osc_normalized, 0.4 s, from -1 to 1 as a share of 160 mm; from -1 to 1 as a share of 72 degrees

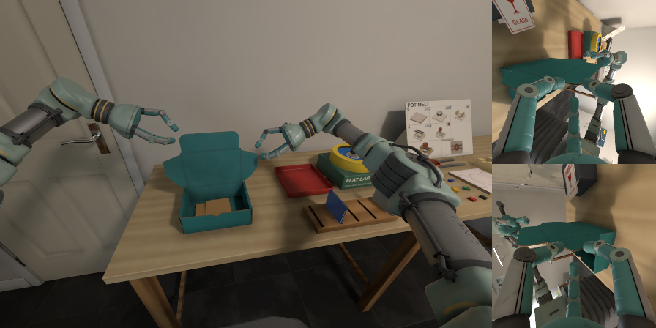R 656 -170 188, 7 88 -47, -50 -38 -78, 35, tips 0 -26 147, 22 13 147, -22 13 147. L 653 117 269, 8 -86 -50, 50 -40 77, 33, tips 0 24 147, 21 -12 147, -21 -12 147. Camera 116 -16 481, 84 -15 -52, -18 -98 0

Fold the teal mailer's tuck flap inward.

[0.000, 0.000, 0.000, 0.000, 0.000, 0.000, 0.50, 0.000, 0.000, 0.000, 0.000, 0.000, 0.000, 0.000, 0.000, 0.000, 0.011, -0.153, -0.088, 0.000, 0.000, 0.000, 0.77, 0.000, -0.028, 0.000, -0.021, 0.011, 0.000, 0.028, 0.010, 0.001]
